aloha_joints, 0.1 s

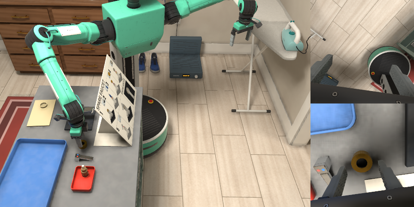R joints -43 124 11 89 -59 56 -54, 569 -548 49, 0 1 -100, -87 49 1, 60. L joints 144 70 -127 104 108 -100 30, 510 469 266, 0 0 -100, 0 -100 0, 110. Torso joints 618. Base. Camera 1519 -688 1187, -61 36 -70, 50 87 1
[2.508, 1.224, -2.216, 1.819, 1.892, -1.741, 0.524, 1.00, -0.749, 2.169, 0.190, 1.556, -1.027, 0.979, -0.951, 0.54, 0.618, 0.000, 0.000, 0.000]

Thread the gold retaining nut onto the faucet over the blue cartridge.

[2.508, 1.223, -2.216, 1.819, 1.893, -1.742, 0.525, 1.00, -0.760, 2.169, 0.192, 1.554, -1.028, 0.971, -0.951, 0.54, 0.618, 0.000, 0.000, 0.000]
